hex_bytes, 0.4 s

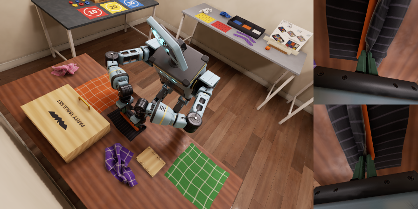R -48 967 704, -1 100 0, -69 -1 -72, 6. L 53 967 600, -1 100 0, 68 0 73, 3. Base. Camera 1005, 15 76 63, 98 -19 0

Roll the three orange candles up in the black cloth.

7FB7D77A67C18117E4FFF7F982A7A785B7F6802FF9800800800
